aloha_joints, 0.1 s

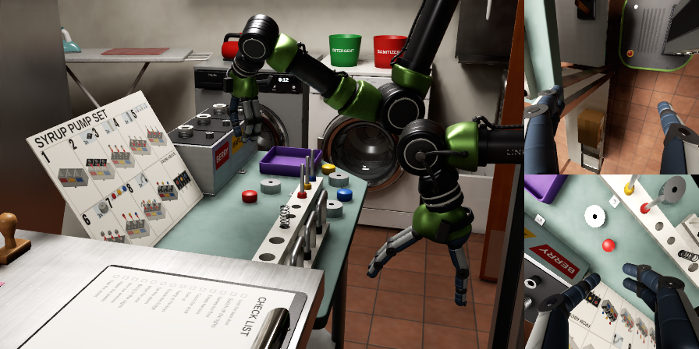R joints -18 11 112 -35 -100 -132, 528 -140 979, 1 0 -100, -72 69 -1, 31, tips 0 -25 146, 12 24 147, -12 23 147. L joints -4 -53 138 1 -110 3, 130 219 846, 25 0 -97, -97 3 -25, 126, tips 0 75 145, 12 -74 147, -12 -74 147. Torso joints 661. Base. Camera 181 1076 1340, 23 -91 -34, -97 -24 -1
[-0.068, -0.922, 2.407, 0.013, -1.928, 0.045, 1.00, 0.000, 0.075, 0.145, 0.012, -0.074, 0.147, -0.012, -0.074, 0.147, -0.317, 0.197, 1.962, -0.619, -1.741, -2.297, 0.24, 0.000, -0.025, 0.146, 0.012, 0.024, 0.147, -0.012, 0.023, 0.147, 0.661, 0.000, 0.000, 0.000]

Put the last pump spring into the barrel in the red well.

[-0.070, -0.922, 2.407, 0.013, -1.927, 0.046, 1.00, 0.000, 0.075, 0.145, 0.012, -0.074, 0.147, -0.012, -0.074, 0.147, -0.491, 0.108, 2.019, -0.652, -1.759, -2.218, 0.25, 0.000, -0.025, 0.146, 0.012, 0.024, 0.147, -0.012, 0.024, 0.147, 0.661, 0.000, 0.000, 0.000]
